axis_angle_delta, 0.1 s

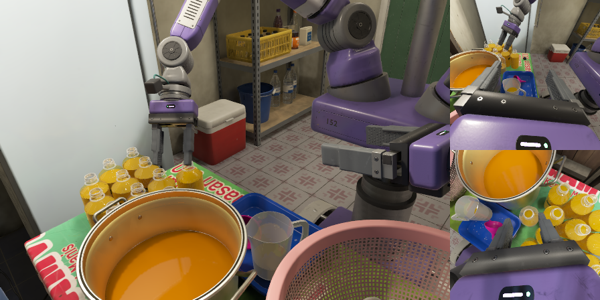R 564 -248 202, 46 39 -80, 64 -76 0, 54. L 471 87 317, -9 -96 -25, -99 12 -9, 94. Camera 858 252 539, -58 -65 -49, -72 69 -6

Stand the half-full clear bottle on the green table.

right position: 0.3 0.1 -0.5
left position: 0.0 0.0 0.0
